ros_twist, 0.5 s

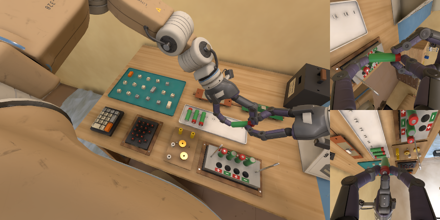R 383 -51 168, 0 64 -77, -100 1 0, 12, tips 0 -15 145, 0 14 146. L 382 -24 156, 0 -77 -64, 0 -64 77, 60, tips 0 38 146, 0 -38 146. Base. Head 35 56. Camera 84 40 523, 46 32 -83, 57 -82 0

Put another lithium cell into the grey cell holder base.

right_twist: {linear: {x: -0.020, y: 0.002, z: -0.005}, angular: {x: -0.14, y: 0.11, z: -0.14}}
right_gripper: {position: 0.000}
right_thumb: {thumb_x: 0.000, thumb_y: -0.020, thumb_z: 0.010}
right_index: {index_x: 0.000, index_y: 0.026, index_z: 0.014}
left_twist: {linear: {x: 0.001, y: 0.038, z: 0.029}, angular: {x: 0.02, y: 0.03, z: 0.02}}
left_gripper: {position: 0.077}
left_thumb: {thumb_x: 0.000, thumb_y: 0.028, thumb_z: 0.002}
left_index: {index_x: 0.000, index_y: -0.032, index_z: 0.002}
cmd_vel: {linear: {x: 0.000, y: 0.000}, angular: {z: 0.000}}
head: {pan: 0.00, tilt: 0.00}
